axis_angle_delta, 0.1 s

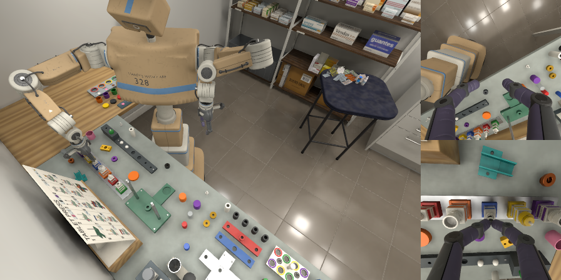R 333 -359 97, -6 -4 -100, -65 -76 7, 0, tips 0 -8 146, 0 8 147. L 286 245 301, 1 0 -100, 93 36 1, 37, tips 0 27 146, 0 -27 147. Base. Camera 944 227 1081, -60 4 -80, 2 100 4

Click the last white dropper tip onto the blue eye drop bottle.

right position: 0.0 0.0 -0.3; gripper: 0.1; thumb: 0.0 0.4 -0.2; index: 0.0 -0.6 -0.3
left position: 0.0 0.0 0.0; gripper: 3.7; thumb: 0.0 -0.1 0.0; index: 0.0 0.0 0.0
base: 0.0 0.0 0.0
